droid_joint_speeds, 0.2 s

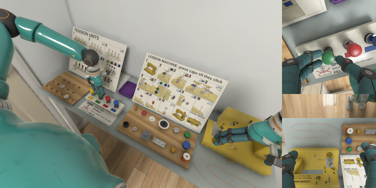R joints -57 104 94 105 -71 101 112, 355 -466 245, 0 0 -100, 0 100 0, 126, tips 0 -75 146, 12 74 147, -12 74 147. L joints 126 68 -110 117 -79 64 -45, 439 177 72, -1 0 -100, -40 -91 0, 26, tips 0 22 145, 12 -21 147, -12 -21 147. Torso joints 423. Base. Camera 78 -225 656, 61 25 -75, 44 -90 6

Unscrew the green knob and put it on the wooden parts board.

[0.00, 0.00, 0.00, 0.00, 0.00, 0.00, 0.00, 0.00, 0.000, 0.000, 0.000, 0.000, 0.000, 0.000, 0.000, 0.000, 0.000, -0.10, 0.04, 0.12, -0.01, -0.01, 0.06, -2.01, 0.79, 0.000, 0.000, 0.000, 0.000, 0.000, 0.000, 0.000, 0.000, 0.000, 0.001, 0.000, 0.000, 0.00]
